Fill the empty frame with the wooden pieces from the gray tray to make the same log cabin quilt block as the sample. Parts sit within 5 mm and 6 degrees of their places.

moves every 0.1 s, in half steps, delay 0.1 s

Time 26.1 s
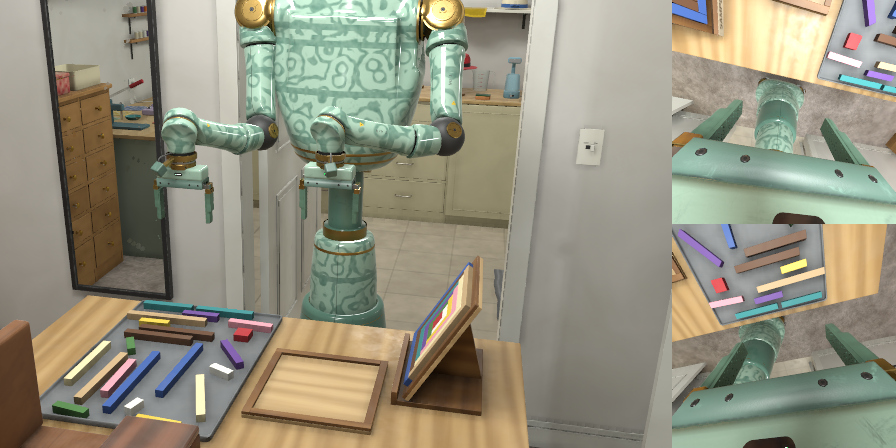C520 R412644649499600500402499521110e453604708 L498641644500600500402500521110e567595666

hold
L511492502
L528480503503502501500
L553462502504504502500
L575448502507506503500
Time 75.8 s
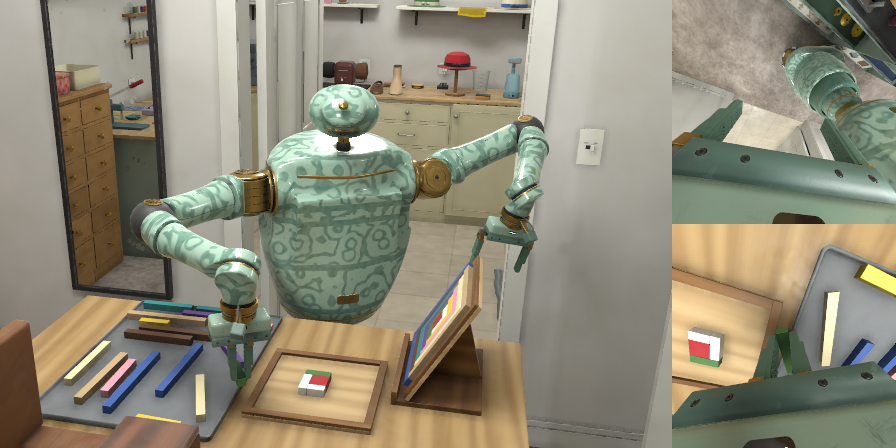C520 R463690550499600500403499474017e410628599 L605682672479596517402480490110e633605730

R613498520500538498500
R613498520500538498500
R609502520500538498500
R607506520500538498500
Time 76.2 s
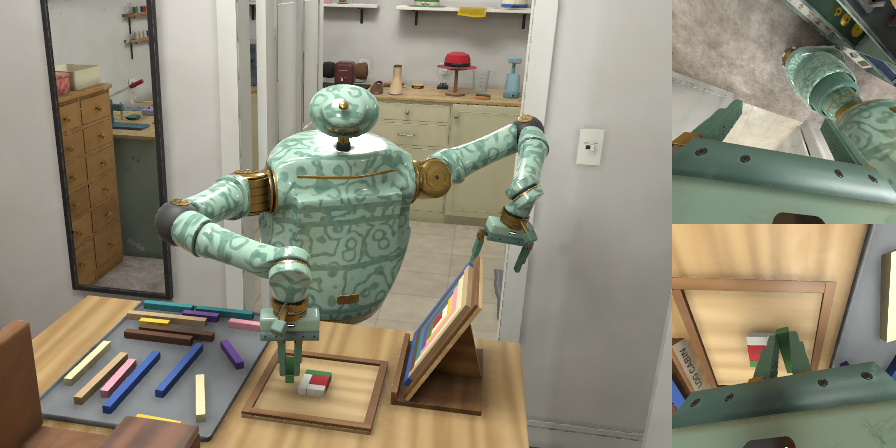C520 R486690554499600501400499501017e426626592 L605682672479596517402480490110e633605730

R591514517500532498500
R564524512500522500500
R534522505500514500500
R512512502
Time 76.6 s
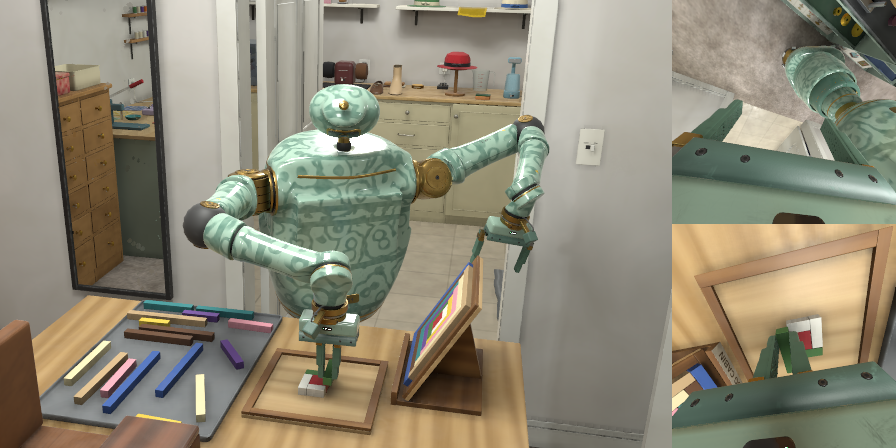C520 R500693557499600501402499518017e436626590 L605682672479596517402480490110e633605730

R502502502
hold
hold
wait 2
R498498502
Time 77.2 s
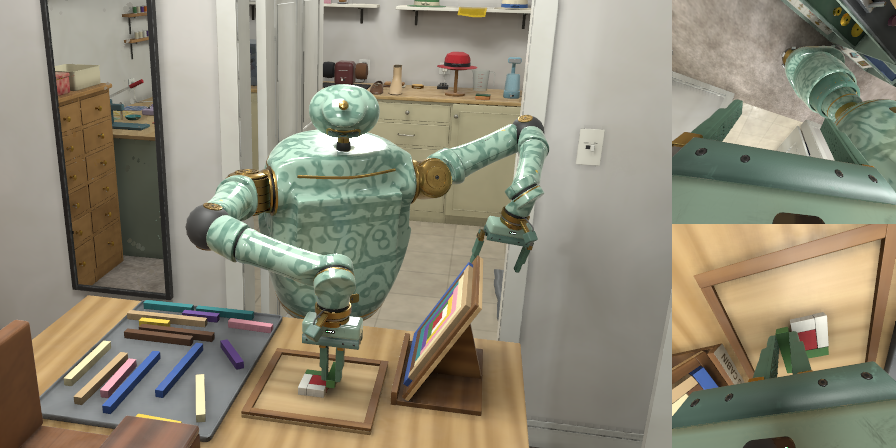C520 R501694557500600501402500520017e438627589 L605682672479596517402480490110e633605730

hold
hold
hold
R500508500500500498500
R500518500
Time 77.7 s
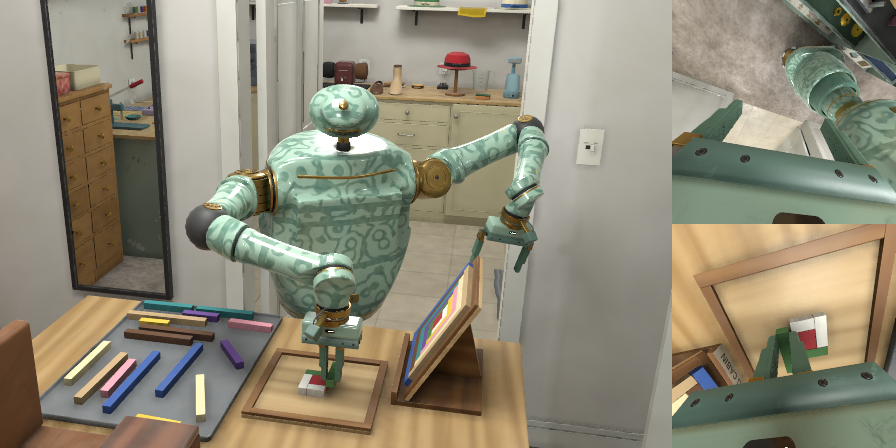C520 R501695557500600501402500520017e438627589 L605682672479596517402480490110e633605730

R498522500
R498520500
R498514500
R498506500
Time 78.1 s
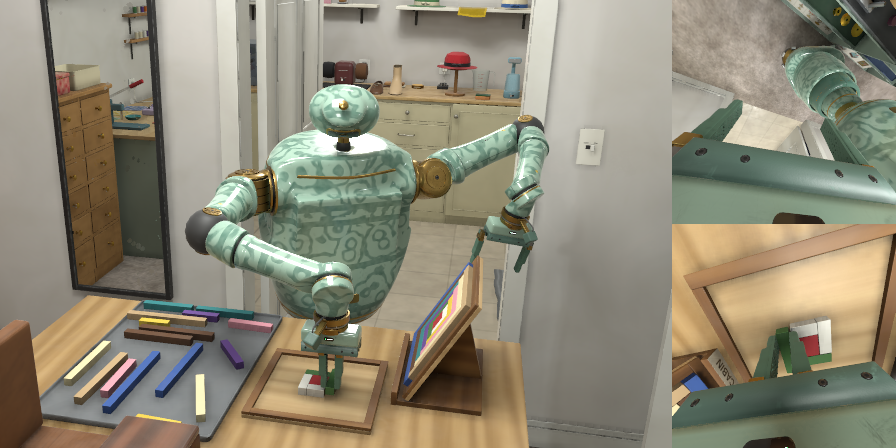C520 R500699557501600501402500520017e438630589 L605682672479596517402480490110e633605730

R498502502
R498500502
hold
hold
R498500500500500500510
